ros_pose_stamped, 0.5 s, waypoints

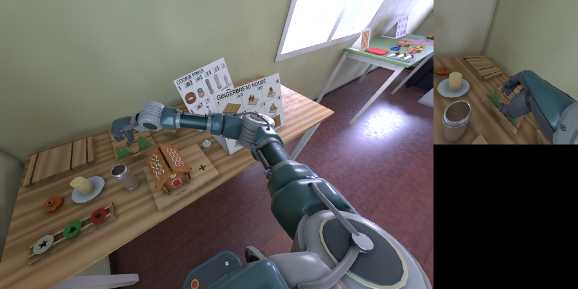R 631 120 178, 11 39 -91, 80 50 31, 23, tips 14 28 124, 23 66 125, 6 66 125, -10 40 66, -21 39 59. Base. Head -26 49. Camera 125 -37 599, 59 -29 -75, -44 -90 0
pose: {position: {x: 0.6314, y: 0.1204, z: 0.1779}, orientation: {x: -0.455, y: -0.866, z: -0.203, w: 0.042}}
gripper: {position: 0.0233}
thumb: {thumb_x: 0.0144, thumb_y: 0.0277, thumb_z: 0.1243}
index: {index_x: 0.0234, index_y: 0.0660, index_z: 0.1251}
middle: {middle_x: 0.0065, middle_y: 0.0660, middle_z: 0.1250}
ring: {ring_x: -0.0100, ring_y: 0.0404, ring_z: 0.0660}
little: {little_x: -0.0210, little_y: 0.0386, little_z: 0.0593}
base: {forward: 0.0000, left: 0.0000, turn_left: 0.000}
head: {pan: -0.458, tilt: 0.850}

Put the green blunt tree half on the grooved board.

pose: {position: {x: 0.7011, y: 0.1791, z: 0.1336}, orientation: {x: -0.645, y: -0.738, z: -0.141, w: 0.140}}
gripper: {position: 0.0231}
thumb: {thumb_x: 0.0146, thumb_y: 0.0277, thumb_z: 0.1243}
index: {index_x: 0.0234, index_y: 0.0659, index_z: 0.1250}
middle: {middle_x: 0.0065, middle_y: 0.0661, middle_z: 0.1249}
ring: {ring_x: -0.0101, ring_y: 0.0405, ring_z: 0.0658}
little: {little_x: -0.0207, little_y: 0.0386, little_z: 0.0593}
base: {forward: 0.0000, left: -0.0001, turn_left: 0.000}
